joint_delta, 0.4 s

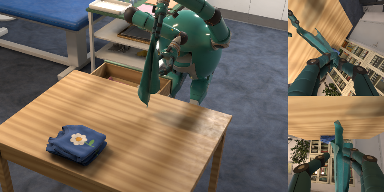R joints 153 32 -94 101 56 -95 16, 600 60 974, 90 -13 -42, 12 99 -6, 29, tips 0 -23 145, 12 23 147, -12 22 147. L joints 166 38 -84 49 -97 97 72, 665 72 1196, 67 14 -73, 61 46 64, 0, tips 0 2 145, 12 -3 147, -12 -4 147. Torso joints 271. Base. Camera 2224 766 1978, -75 -36 -55, -45 89 2

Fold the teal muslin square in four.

R498496485480490521496500t500500500i500500500m500500500 L502499500497500501498500t500484491i500514493m500515493 T499
